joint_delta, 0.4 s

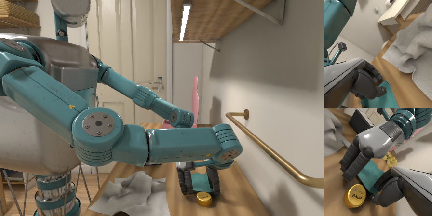R joints 66 20 -53 51 88 -68 -80, 608 -134 22, 14 4 -99, 0 100 4, 20, tips 15 29 125, 21 64 126, 4 64 125. L joints 70 -2 -79 58 76 -48 -40, 519 -134 22, 14 -3 -99, -1 100 -3, 20, tips 15 -29 124, 21 -64 125, 4 -64 125. Torso joints 260. Base. Camera 480 -686 378, -6 98 -19, 100 6 0

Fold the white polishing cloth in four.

R511518503546496482539515t500493500i500508500m500508500 L523512502537499480533515t500507500i500492500m500492500 B500500500
